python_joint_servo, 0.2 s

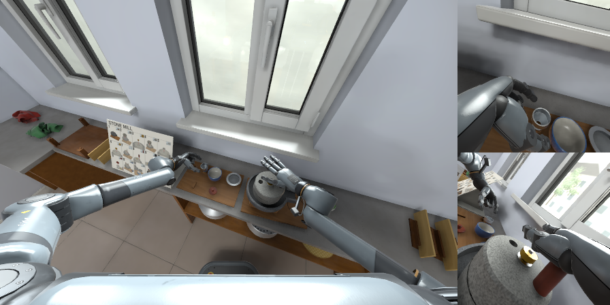R joints -13 55 -33 112 -4 -6 41, 478 -204 163, 40 23 -89, 75 47 46, 47, tips 71 87 86, 34 146 93, 6 155 100, -22 148 93. L joints 35 52 -71 81 53 -7 75, 611 171 101, 1 -70 -71, -98 -14 12, 44, tips 17 -5 123, 27 -87 125, 6 -44 74, -13 -40 67. Torso joints 772. Base. Head 0 50. Camera 122 2 783, 65 0 -76, 0 -100 0
right.servo_j([-0.234, 0.951, -0.571, 1.954, -0.068, -0.103, 0.718])
right.gripper.move(0.047)
right.move_thumb(0.071, 0.087, 0.086)
right.move_index(0.034, 0.146, 0.093)
right.move_middle(0.006, 0.155, 0.100)
right.move_ring(-0.022, 0.148, 0.093)
left.servo_j([0.607, 0.916, -1.245, 1.418, 0.920, -0.116, 1.304])
left.gripper.move(0.044)
left.move_thumb(0.017, -0.005, 0.123)
left.move_index(0.027, -0.087, 0.125)
left.move_middle(0.006, -0.044, 0.074)
left.move_ring(-0.013, -0.040, 0.067)
torso.move(0.772)
base.move(0.000, 0.000, 0.000)
head.move(0.002, 0.873)

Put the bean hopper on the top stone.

right.servo_j([-0.236, 0.898, -0.574, 1.890, -0.080, -0.062, 0.700])
right.move_index(0.034, 0.146, 0.092)
right.move_middle(0.006, 0.157, 0.097)
left.servo_j([0.625, 0.912, -1.263, 1.407, 0.938, -0.113, 1.302])
left.gripper.move(0.043)
left.move_ring(-0.013, -0.040, 0.066)
torso.move(0.771)
head.move(0.005, 0.872)
